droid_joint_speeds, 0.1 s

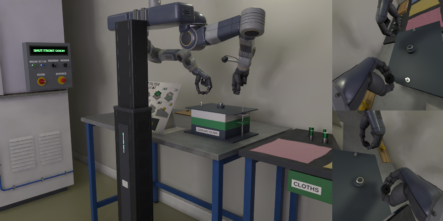R joints 85 98 -108 118 105 -36 -27, 381 -245 1089, 0 0 -100, 66 75 0, 23, tips 15 26 124, 24 64 126, 6 63 125, -10 43 56, -22 42 51. L joints 26 76 -100 120 44 -65 54, 353 -36 1074, -1 0 -100, -67 74 1, 23, tips 15 -25 124, 24 -64 125, 6 -62 125, -10 -42 56, -22 -42 51. Torso joints 731. Base. Camera -962 -1181 1270, 66 73 -17, 74 -67 -1

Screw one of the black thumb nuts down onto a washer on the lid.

[-0.02, -0.02, -0.07, 0.01, -0.08, 0.05, 0.04, 0.92, 0.000, 0.000, 0.000, 0.000, 0.000, 0.000, 0.000, 0.000, 0.000, 0.000, 0.000, 0.000, 0.000, 0.000, 0.000, -0.11, -0.15, -0.12, 0.04, -0.26, -0.08, 0.18, 0.91, 0.000, 0.000, 0.000, 0.000, 0.000, 0.000, 0.000, 0.000, 0.000, 0.000, 0.000, 0.000, 0.000, 0.000, 0.000, 0.000, 0.000, 0.000, 0.00]
